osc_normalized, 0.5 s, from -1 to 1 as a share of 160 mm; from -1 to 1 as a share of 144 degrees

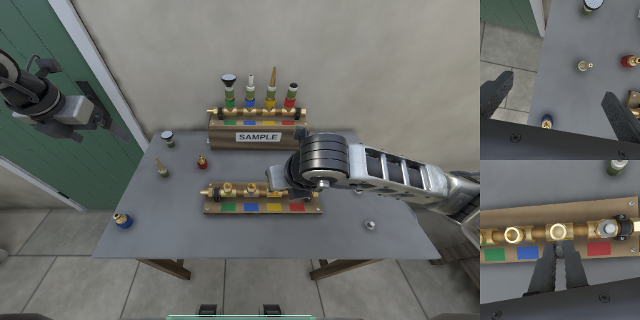R 355 -109 121, 37 5 -93, 14 -99 0, 12. L 426 340 223, 34 0 -94, -1 -100 0, 110. Base. Head 0 49. Camera 118 0 494, 66 0 -75, 0 -100 0

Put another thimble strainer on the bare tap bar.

[0.069, 0.016, -0.036, 0.000, 0.000, 0.000, 0.82, 0.000, 0.000, 0.000, 0.000, 0.000, 0.000, -1.00, 0.000, 0.000, 0.000, 0.000, 0.000]
